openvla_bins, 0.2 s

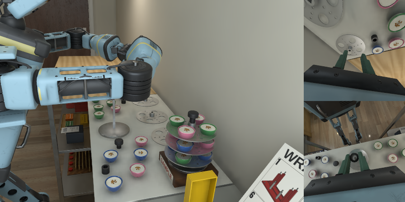R -156 -48 947, -59 79 15, -27 -37 89, 25. L -87 -81 1245, 16 70 69, -89 -20 41, 40. Camera 507, 5 -93 -37

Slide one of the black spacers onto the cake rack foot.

128 127 129 128 128 128 1 146 136 159 135 198 145 94
